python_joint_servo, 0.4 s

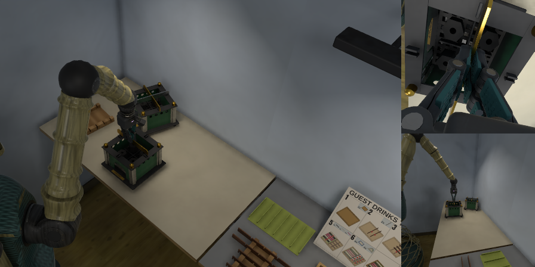R joints 161 9 -16 120 -5 -39 -63, 589 -401 974, 0 0 -100, 75 -66 0, 4. Torso joints 535. Base. Camera -675 -595 2332, 69 -7 -72, -2 -100 8
arm.servo_j([2.812, 0.164, -0.282, 2.099, -0.091, -0.681, -1.095])
arm.gripper.move(0.004)
torso.move(0.535)
base.move(0.000, 0.000, 0.000)

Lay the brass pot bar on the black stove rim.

arm.servo_j([2.810, 0.165, -0.280, 2.102, -0.095, -0.676, -1.099])
arm.gripper.move(0.000)
